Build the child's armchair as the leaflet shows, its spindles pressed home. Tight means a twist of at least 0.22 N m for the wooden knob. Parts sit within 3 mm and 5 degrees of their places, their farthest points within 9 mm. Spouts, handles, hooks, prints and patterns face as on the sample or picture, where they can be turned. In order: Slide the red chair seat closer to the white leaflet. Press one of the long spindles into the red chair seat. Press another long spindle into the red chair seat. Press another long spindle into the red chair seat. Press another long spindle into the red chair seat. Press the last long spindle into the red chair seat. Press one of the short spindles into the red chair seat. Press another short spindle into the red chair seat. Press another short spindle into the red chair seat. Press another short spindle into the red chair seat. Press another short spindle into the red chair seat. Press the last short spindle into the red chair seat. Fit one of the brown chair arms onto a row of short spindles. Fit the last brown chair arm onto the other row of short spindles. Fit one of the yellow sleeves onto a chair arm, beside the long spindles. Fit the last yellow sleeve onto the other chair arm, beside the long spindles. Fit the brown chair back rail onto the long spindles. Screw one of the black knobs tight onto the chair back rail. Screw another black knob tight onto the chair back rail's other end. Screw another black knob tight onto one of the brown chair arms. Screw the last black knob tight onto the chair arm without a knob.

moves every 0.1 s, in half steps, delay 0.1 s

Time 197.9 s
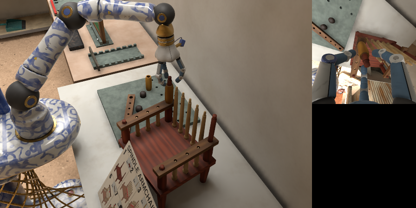C543 R509670474510599487533484407047t500469646i527515646m472516646e423618491

R469506590506492500500e466496528
R467534594510486501500e464498529
R469554594512480501500e466500528
R469564592512478501500e470502526
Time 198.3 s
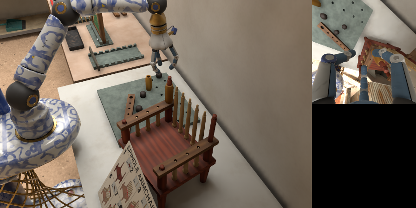C543 R503675492511599493541489409047t500469646i527516646m472516646e415618497

R469568592514478501500e474506524
R469570592514478501500
R469570590514478501500
R471570590514478501500
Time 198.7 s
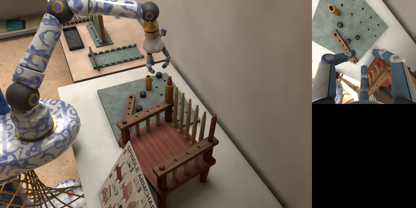C543 R497690514510599504556498417047t500469646i527516646m472516646e410620502

R471568592514478501500
R473568592514478501500
R477570593514478501500e504534528
R483572591514480501500
